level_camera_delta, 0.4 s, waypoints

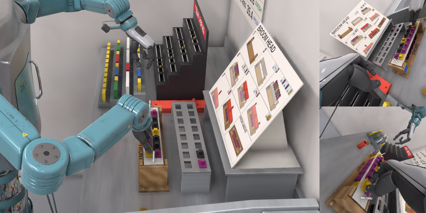R -21 786 1060, 29 96 1, -3 0 100, 1, tips 15 35 124, 16 57 125, 7 45 63. L -47 696 1422, 0 100 0, -92 0 39, 9, tips 16 -30 124, 15 -64 125, 7 -44 74. Base. Camera 899, 1 52 85, 100 -2 0

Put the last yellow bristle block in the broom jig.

R500508500500500500499t500504499i501496499m500500500 L526510506500494500503t500502500i500498500m500500500 B500500500
